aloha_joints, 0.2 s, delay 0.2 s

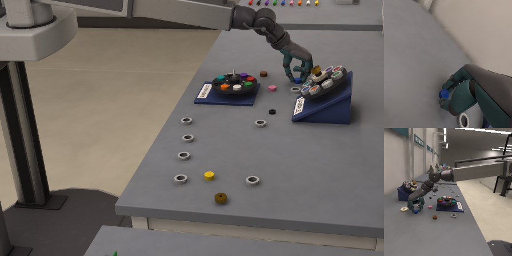R joints -4 79 285 11 -43 -19, 899 98 19, 0 -1 -100, 96 30 -1, 19, tips 14 28 122, 24 62 123, 7 63 123, -9 31 79, -18 32 70. Torso joints 708. Base. Camera 1008 -1847 831, -21 87 -45, 98 20 -7
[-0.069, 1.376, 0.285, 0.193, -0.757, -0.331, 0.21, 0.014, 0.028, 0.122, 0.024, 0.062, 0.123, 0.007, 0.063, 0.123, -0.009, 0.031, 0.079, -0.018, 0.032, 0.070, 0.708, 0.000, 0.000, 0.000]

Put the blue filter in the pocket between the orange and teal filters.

[-0.068, 1.419, 0.278, 0.186, -0.799, -0.322, 0.03, 0.016, 0.036, 0.121, 0.024, 0.060, 0.123, 0.007, 0.062, 0.122, -0.008, 0.030, 0.073, -0.017, 0.031, 0.066, 0.708, 0.000, 0.000, 0.000]
